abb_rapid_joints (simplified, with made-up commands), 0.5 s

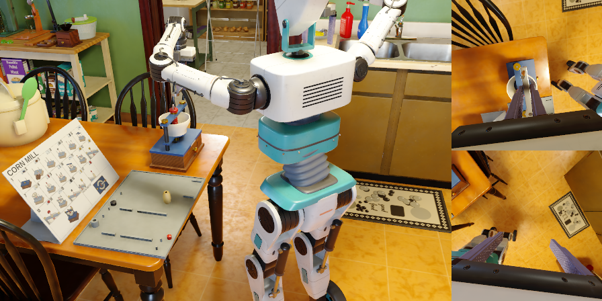R joints -9 128 33 100 -49 100 -152, 364 -355 1215, 0 0 -100, 0 -100 0, 128. L joints 101 31 -83 70 94 -104 -7, 557 212 1086, 1 0 -100, -73 -69 0, 17. Torso joints 391. Base. Camera -1022 916 1732, 76 -43 -49, -51 -86 -3
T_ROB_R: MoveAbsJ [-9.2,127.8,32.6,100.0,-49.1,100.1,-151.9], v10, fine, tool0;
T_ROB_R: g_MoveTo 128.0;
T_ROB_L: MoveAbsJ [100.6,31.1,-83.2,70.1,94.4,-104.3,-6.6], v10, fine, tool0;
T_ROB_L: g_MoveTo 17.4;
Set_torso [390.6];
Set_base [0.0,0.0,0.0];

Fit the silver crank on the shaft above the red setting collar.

T_ROB_R: MoveAbsJ [-9.1,127.7,32.6,100.1,-49.1,100.1,-151.8], v10, fine, tool0;
T_ROB_L: MoveAbsJ [97.2,24.9,-84.7,58.6,90.7,-101.0,-16.4], v150, fine, tool0;
T_ROB_L: g_MoveTo 0.0;
Set_base [0.2,0.0,0.0];
